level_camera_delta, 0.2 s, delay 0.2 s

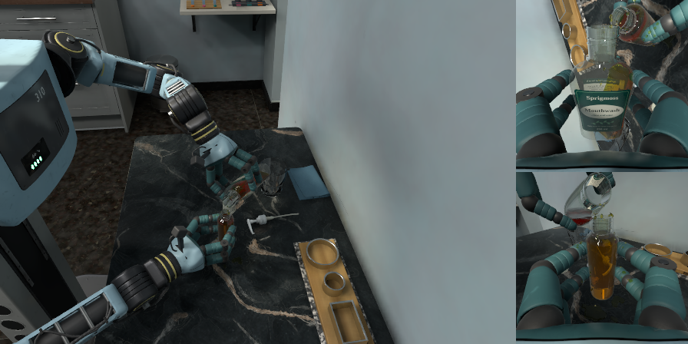R -60 614 507, 71 5 70, 70 0 -71, 30, tips 19 -23 131, 19 24 131, -19 24 131, -19 -23 131. L -22 552 583, 54 77 -35, -76 62 19, 66, tips 19 41 131, 19 -41 131, -19 -40 131, -19 41 131. Base. Camera 717, 2 65 76, 100 -3 0

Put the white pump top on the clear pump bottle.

R500500500500500500485t500517494i500475490m500476491r500523491 L499506500486500506485t500481498i500528495m500528495r500472495 B500500500
